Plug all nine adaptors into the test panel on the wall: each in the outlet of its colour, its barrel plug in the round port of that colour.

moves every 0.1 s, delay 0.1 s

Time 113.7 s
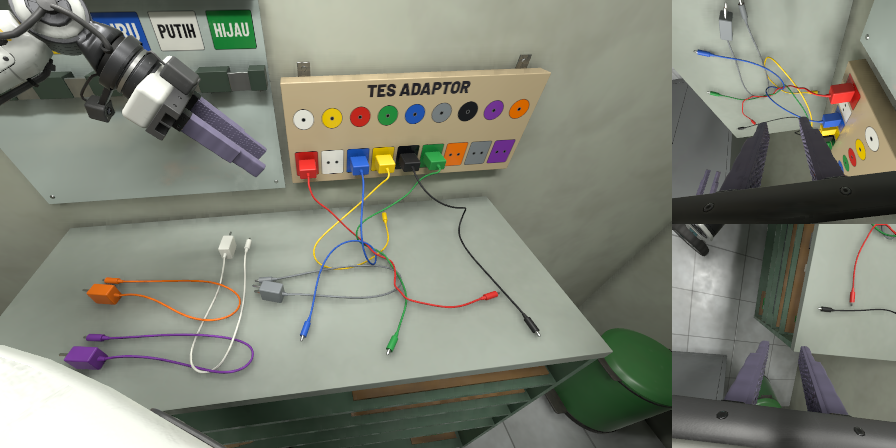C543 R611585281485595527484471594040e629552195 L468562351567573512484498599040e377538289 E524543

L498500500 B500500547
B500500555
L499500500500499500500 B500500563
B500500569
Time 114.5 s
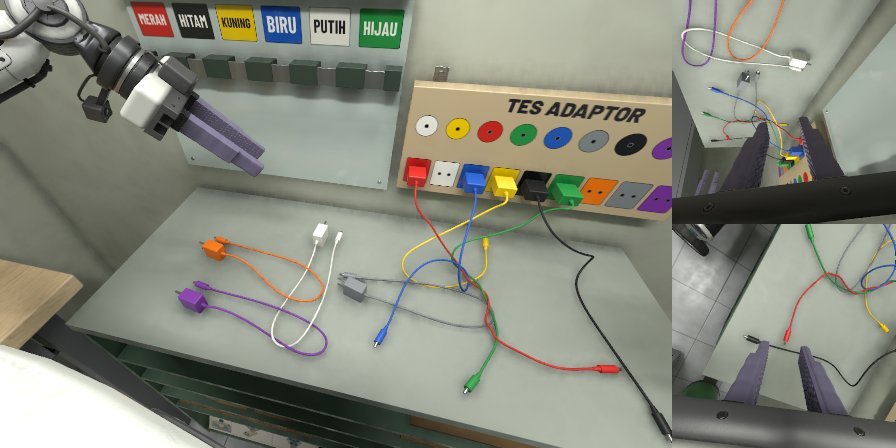C543 R611585281485595527484471594040e630552195 L468562351567573512483498599040e377538288 E524543

B500500575
B500500571
B500500566
B500500559
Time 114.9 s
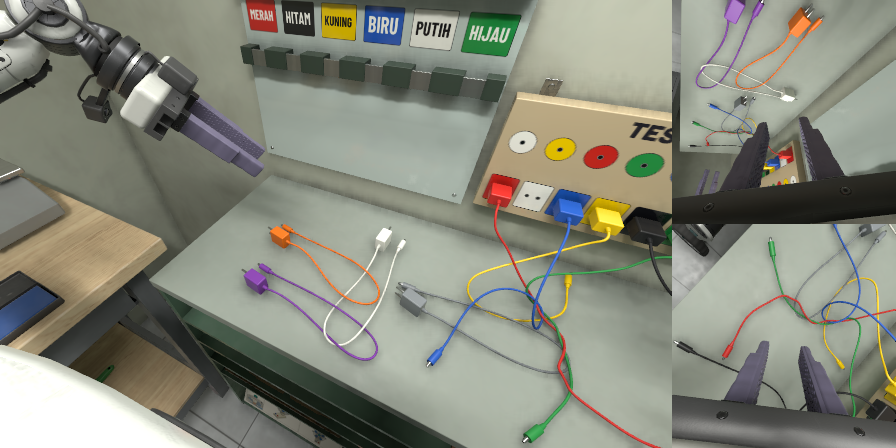C543 R611585281485595527484471594040e630552196 L468562351567573512484498599040e377538288 E524543

B500500551
R500500499 B500500541
L501500500 B500500532
B500500521
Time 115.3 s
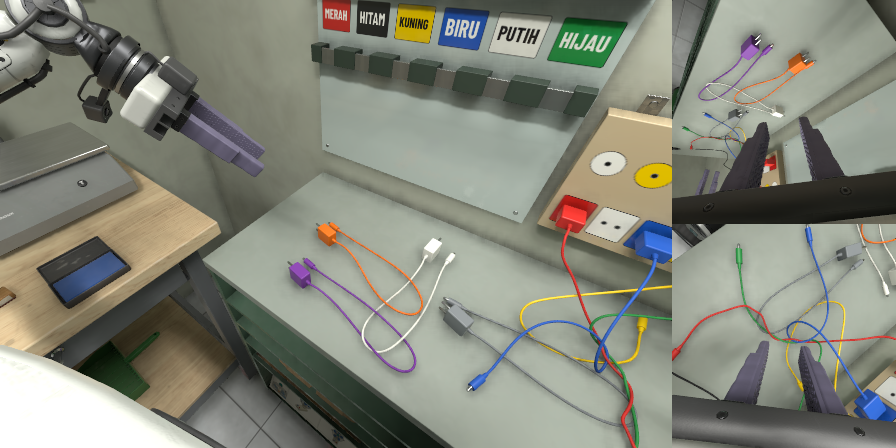C543 R611585281485595527484471594040e630552195 L468562351567573512484498599040e377538288 E524543

L501500500 B500500510
R501500499 L502500500500501500500
hold
L500500500
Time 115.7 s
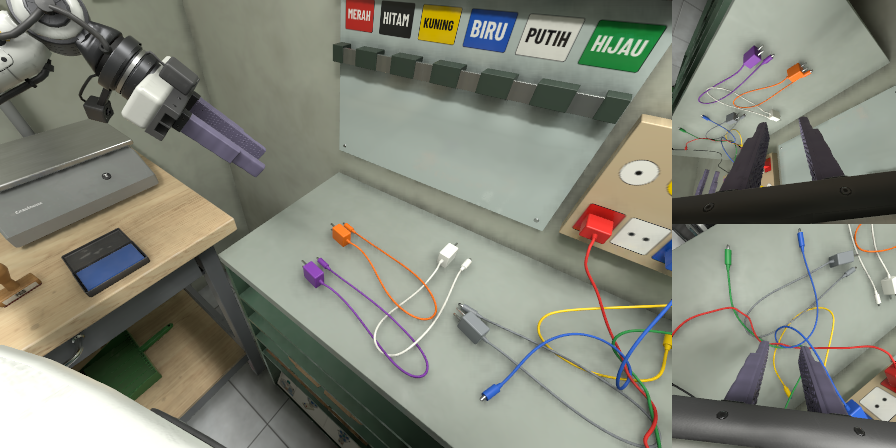C543 R611585281485595527484471594040e630552195 L468562351567573512484498599040e377538289 E524543

hold
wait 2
E496500
E477500
E447500
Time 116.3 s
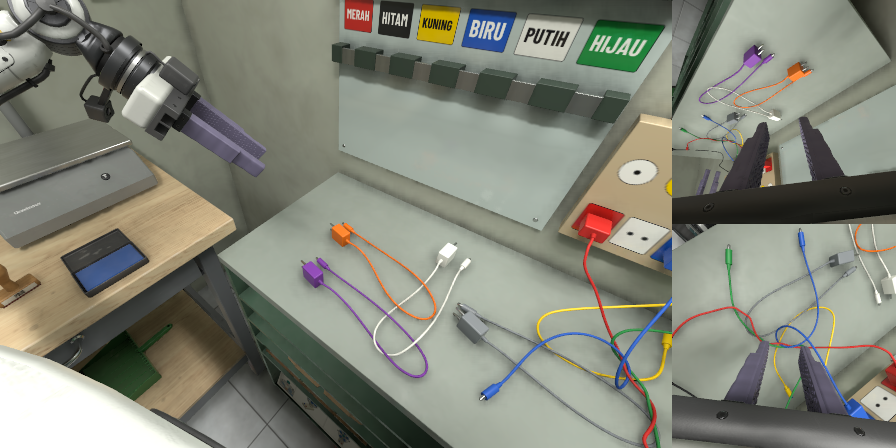C543 R611585281485595527484471594040e630552195 L468562351567573512484498599040e377538288 E524543

E414500
E388500
E377500
E382500
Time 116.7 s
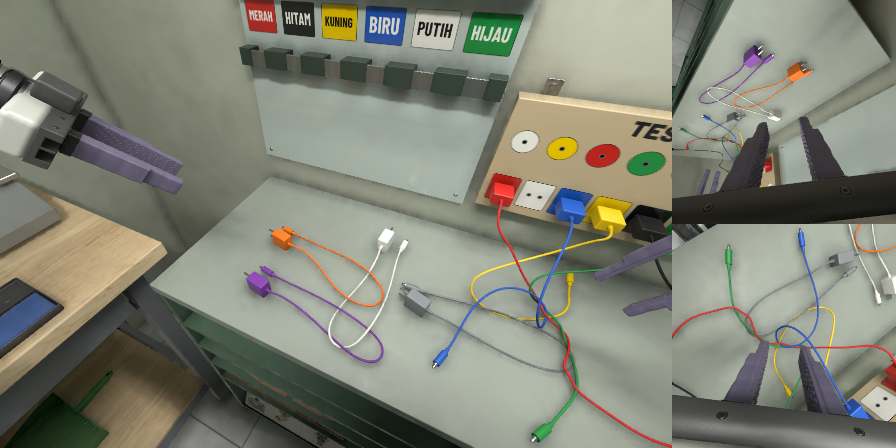C543 R589585312478595521456471585040e634552236 L432562335561573532455498589040e364538248 E506543

E403500
E437500
hold
hold
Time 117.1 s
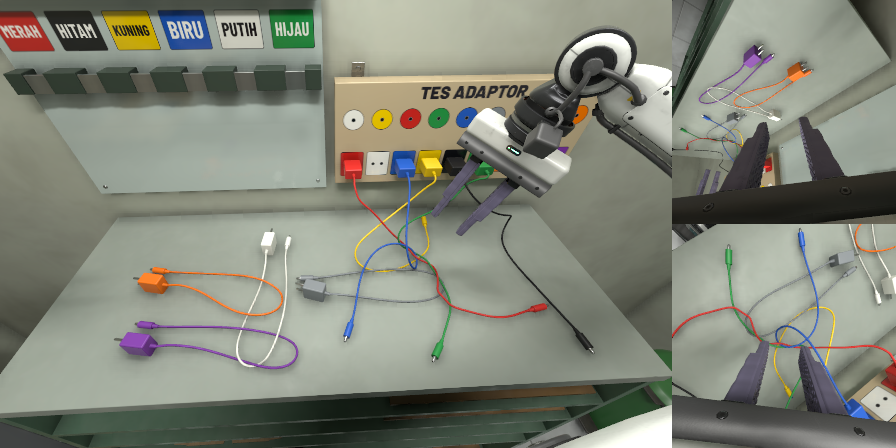C543 R544585343471595509423471557040e617552293 L392562295541573555421498561040e369538187 E480543

hold
hold
hold
hold
R490504499499502501500
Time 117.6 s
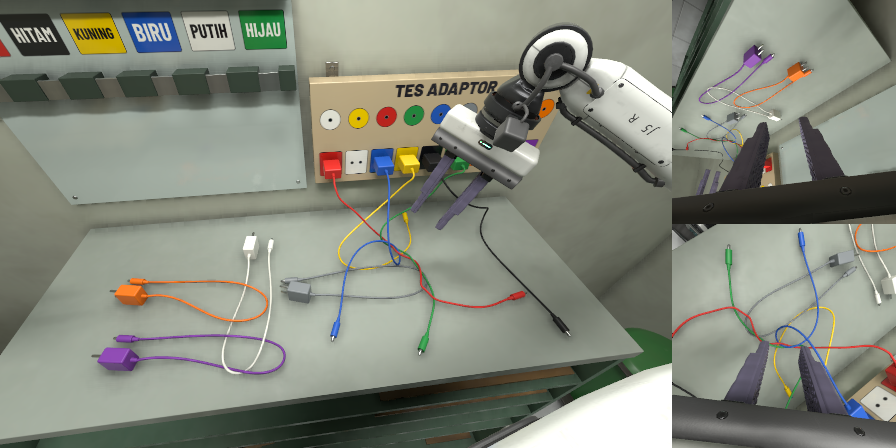C543 R539585345471595508421471554040e614552298 L389562290538573557418498557040e371538182 E478543

R479509498499506503500
R466514498497511506500
R456518497495516510500
R452519495492520513500
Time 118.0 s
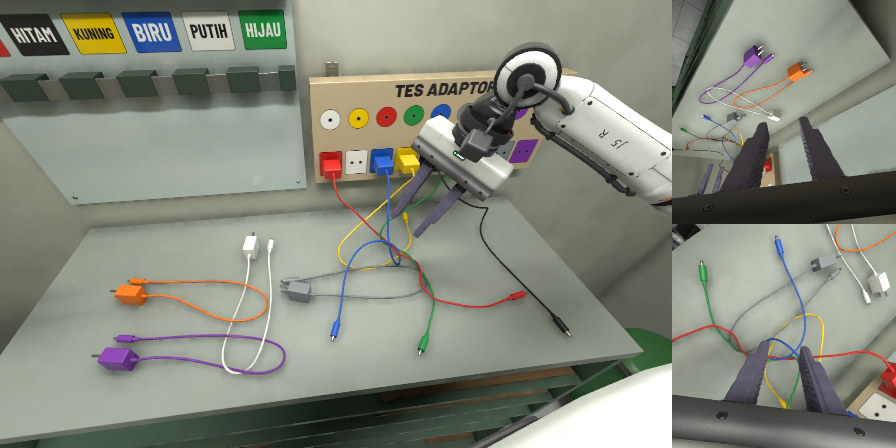C543 R527589344465593508430468564040e610555301 L389562290538573557418498557040e371538182 E478543

R452517493491522515500
R455514491489522516500
R458510488487522517500
R461506487486521517500
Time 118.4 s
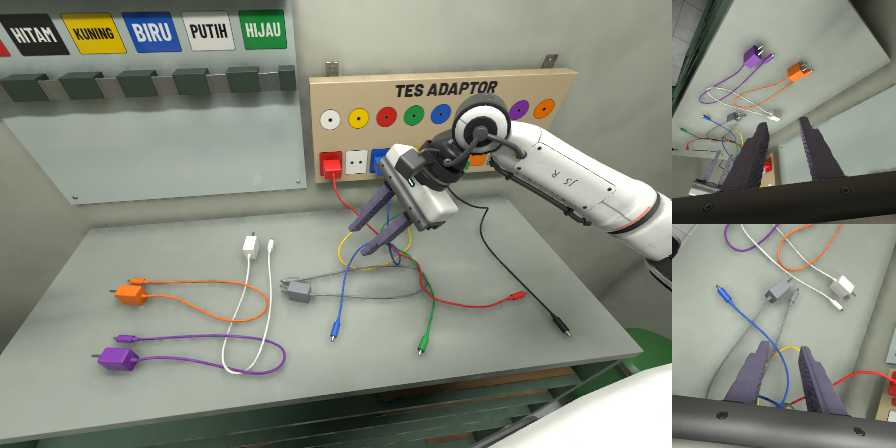C543 R507597340448585508463469587040e605564302 L389562290538573557418498557040e371538182 E478543

R462503486485521517500
R463502485484520516500
R465503483484518516500
R468508485486515514500
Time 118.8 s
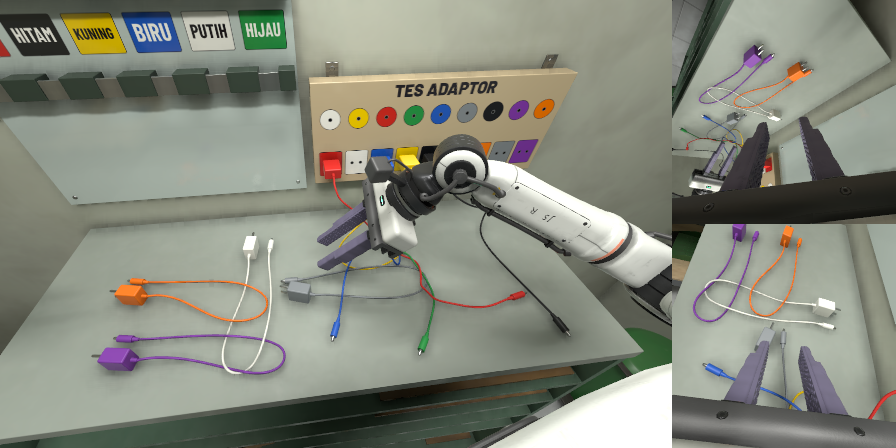C543 R490598333431572508498486599040e603572300 L389562290538573557418498557040e371538182 E478543

R474513488490511510500
R485517493494506506500
R494517498498502502500
R499510501
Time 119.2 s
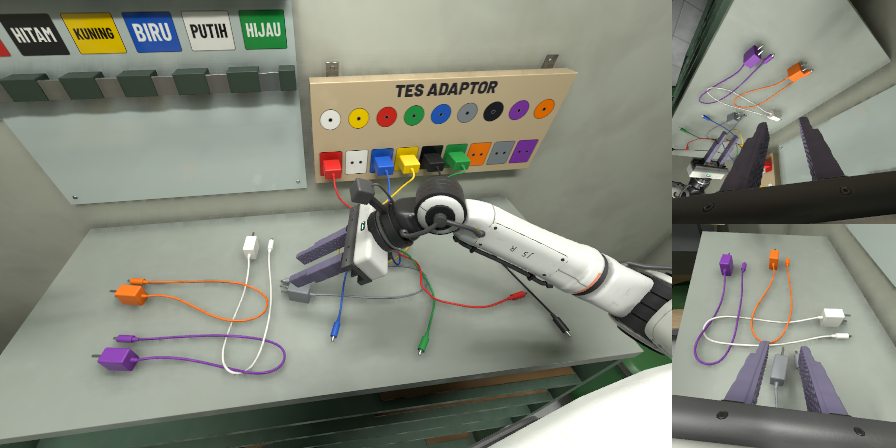C543 R481604329424564509513501599040e600580296 L389562290538573557418498557040e371538182 E478543

R500503500
hold
hold
R498506500
R496513500
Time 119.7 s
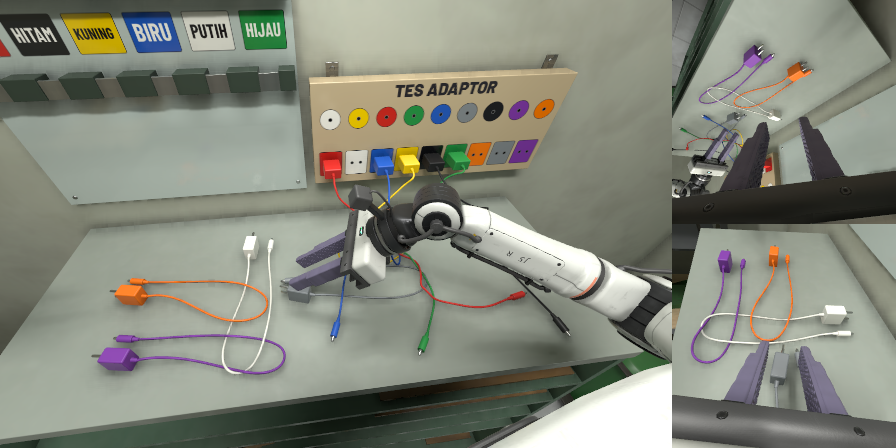C543 R481606329424564510513500599040e600581295 L389562290538573557418498557040e371538182 E478543

R496521500
R497526500500499500500
R498525500
R499520500
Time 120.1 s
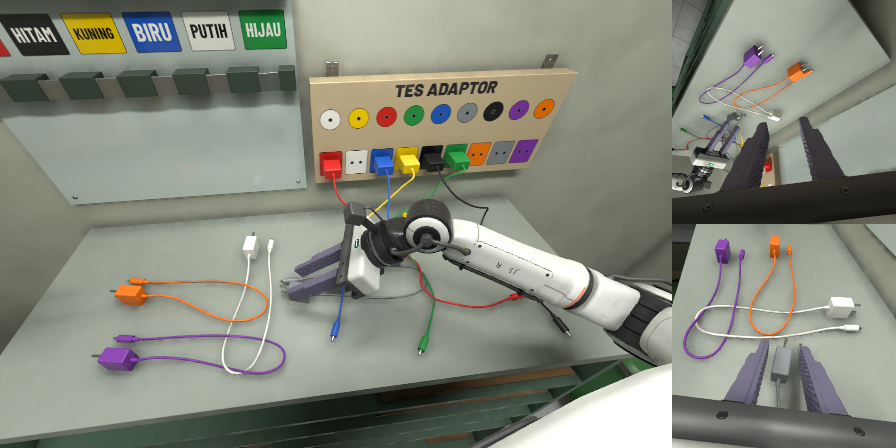C543 R479614329424564509512500599040e599584293 L389562290538573557418498557040e371538182 E478543

R500515500
R501509500
R500504500
hold
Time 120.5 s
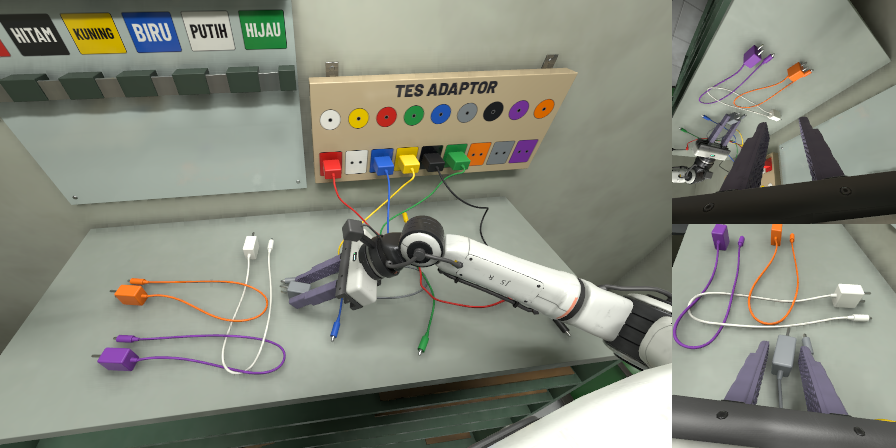C543 R479621329424564509512500599040e598586291 L389562290538573557418498557040e371538182 E478543

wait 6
R500500500500500500460
hold
hold
hold
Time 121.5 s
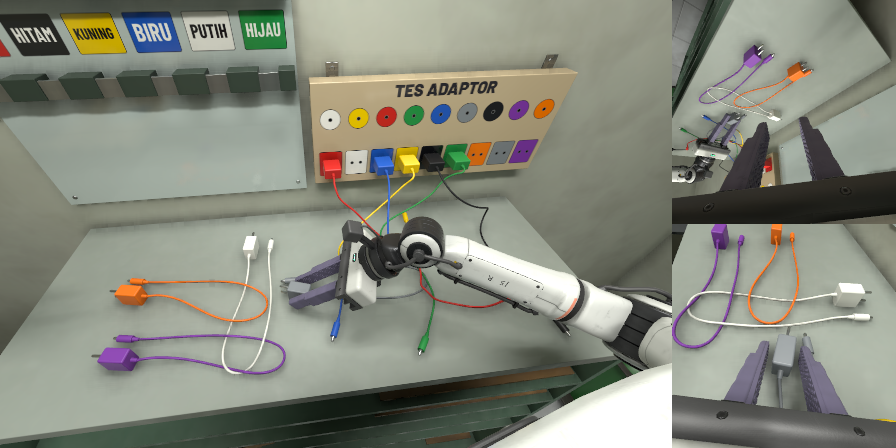C543 R479621329424564509512500599040e598586291 L389562290538573557418498557040e371538182 E478543

hold
hold
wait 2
R500489500
R501476500
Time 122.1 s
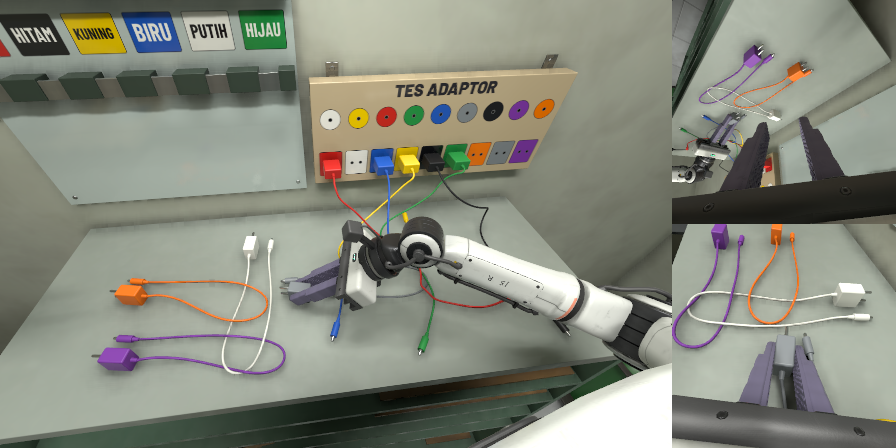C543 R479621329424564509512500599023e598586291 L389562290538573557418498557040e371538182 E478543

R507463502498501502500
R516456505496502505500
R530460509492503508500
R541467512488504511500
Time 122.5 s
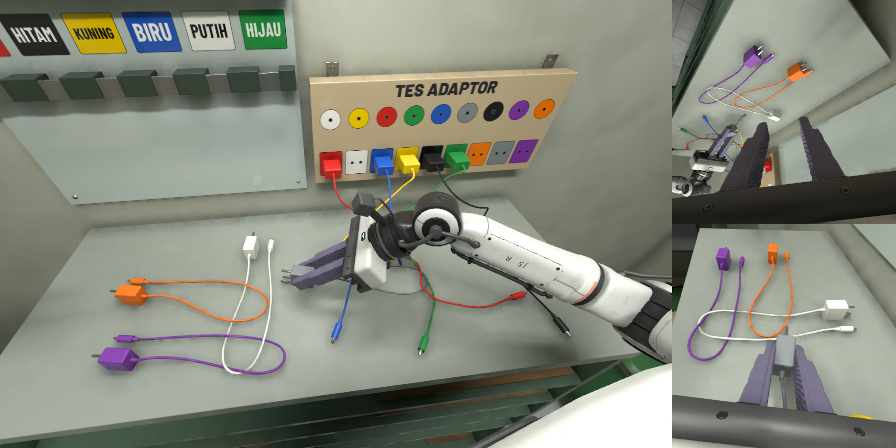C543 R483607330422562508513504599023e602581293 L389562290538573557418498557040e371538182 E478543

R547475514485505513500e535477476
R547479515483506513500e528483475
R545481516482507514500
R544482516482508514500
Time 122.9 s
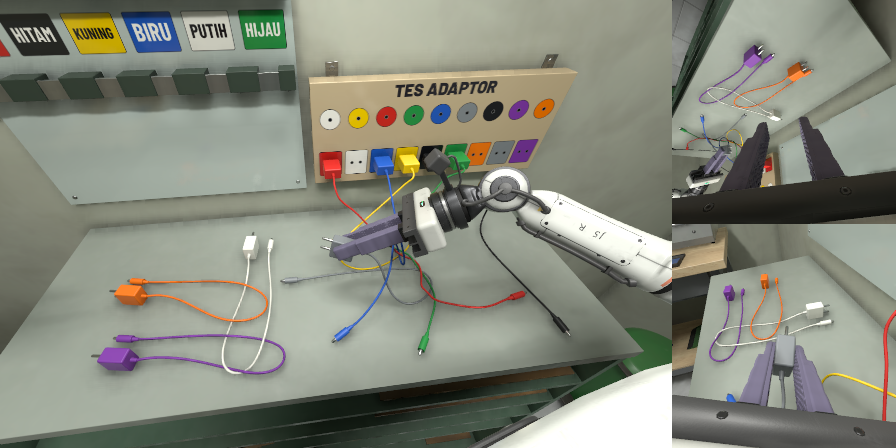C543 R502595336413549503518527594023e617570285 L389562290538573557418498557040e371538182 E478543

R544483516481509514500
R544484517481510514500
R545486517481510513500
R545489516480511513500
